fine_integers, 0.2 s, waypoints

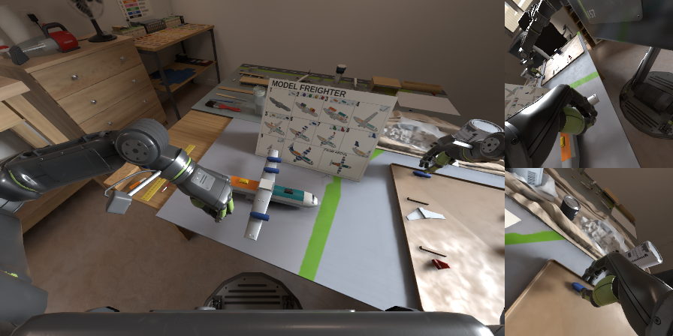R 505 -646 61, -1 0 -100, 93 -37 -1, 13, tips 15 33 125, 24 61 126, 6 61 125, -10 40 66, -21 39 60. L 278 84 151, 0 0 -100, 25 97 0, 0, tips 15 -42 123, 24 -51 125, 6 -50 125, -10 -42 60, -21 -41 54. Base. Head 0 49. Camera 99 -2 533, 65 0 -76, 0 -100 0
50538,-64554,6088,-25936,-17651,77,1349,1504,3259,12451,2363,6106,12567,611,6110,12523,-1009,4012,6627,-2148,3895,5972,27822,8351,15069,-4038,-31148,38,0,1523,-4200,12348,2400,-5054,12515,569,-4967,12498,-1000,-4181,6030,-2135,-4059,5436,0,0,0,-11,8598

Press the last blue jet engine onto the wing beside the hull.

50513,-64478,4801,-25977,-17572,75,1309,1489,3256,12494,2435,6062,12520,609,6051,12574,-1014,4013,6681,-2152,3917,5896,27826,8350,15067,-4036,-31146,41,0,1508,-4429,12232,2337,-4819,12416,544,-4879,12398,-1007,-4175,6044,-2088,-4066,5434,-7,-19,3,-15,8598
